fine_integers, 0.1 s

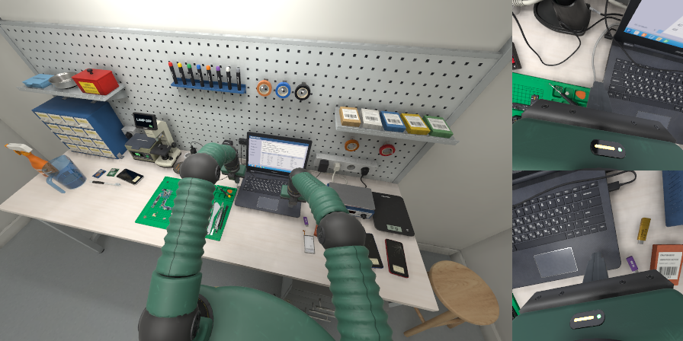R 620 76 57, 17 3 -99, 20 -98 0, 0. L 641 373 64, 24 5 -97, 19 -98 0, 0. Base. Camera 107 34 864, 60 26 -75, 40 -92 0
62041,7570,5677,-30999,-3097,-2633,0,64130,37327,6400,-30793,-2987,-3766,0,0,0,0

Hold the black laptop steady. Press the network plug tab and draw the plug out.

62068,7571,5709,-31004,-3099,-2618,0,64147,37328,6382,-30795,-2983,-3762,39,4,6,-4
